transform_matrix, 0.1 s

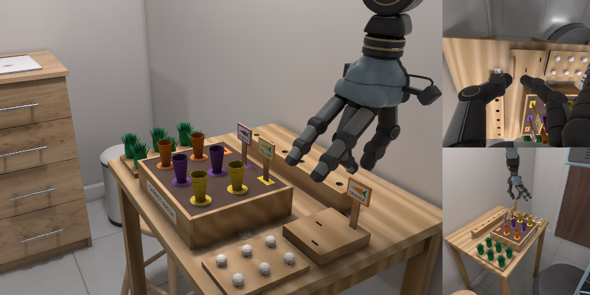R 636 24 160, -6 -1 -100, -98 -21 6, 14, tips 0 -19 176, 30 125 157, 0 18 178, -30 124 157. Camera 217 -503 472, 28 87 -42, 95 -31 0
matrix: 0.211 -0.976 -0.059 0.636 -0.978 -0.211 -0.009 0.024 -0.004 0.059 -0.998 0.160; gripper: 0.014; thumb: 0.000 -0.019 0.176; index: 0.030 0.125 0.157; middle: 0.000 0.018 0.178; ring: -0.030 0.124 0.157

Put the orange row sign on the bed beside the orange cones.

matrix: 0.210 -0.976 -0.054 0.638 -0.978 -0.210 -0.011 0.019 -0.001 0.055 -0.998 0.157; thumb: 0.000 -0.020 0.176
